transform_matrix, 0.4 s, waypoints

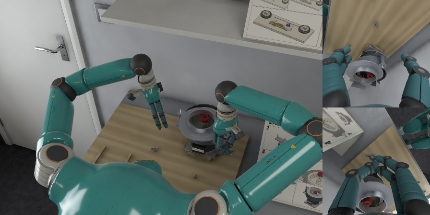R 372 -179 207, -8 -6 -99, -81 59 3, 0, tips 0 -2 144, 12 5 145, -12 -4 143. L 443 95 224, 11 -15 -98, 84 54 1, 116, tips 0 67 145, 12 -66 146, -12 -66 146. Base. Camera -441 -353 1207, 64 32 -70, 39 -92 -6
right matrix: -0.586 -0.806 -0.084 0.372 -0.804 0.591 -0.064 -0.179 0.101 0.030 -0.994 0.207; gripper: 0.000; thumb: 0.000 -0.002 0.144; index: 0.012 0.005 0.145; middle: -0.012 -0.004 0.143
left matrix: -0.531 0.840 0.110 0.443 0.827 0.542 -0.150 0.095 -0.186 0.011 -0.983 0.224; gripper: 0.116; thumb: 0.000 0.067 0.145; index: 0.012 -0.066 0.146; middle: -0.012 -0.066 0.146
base: 0.000 0.000 0.000

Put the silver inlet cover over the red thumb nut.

right matrix: -0.586 -0.806 -0.084 0.372 -0.804 0.591 -0.063 -0.179 0.101 0.030 -0.994 0.207; thumb: 0.000 0.016 0.134; index: 0.012 -0.018 0.130; middle: -0.012 -0.015 0.136
left matrix: -0.850 0.526 0.023 0.464 0.526 0.850 -0.029 0.022 -0.035 -0.013 -0.999 0.234; thumb: 0.000 0.068 0.145
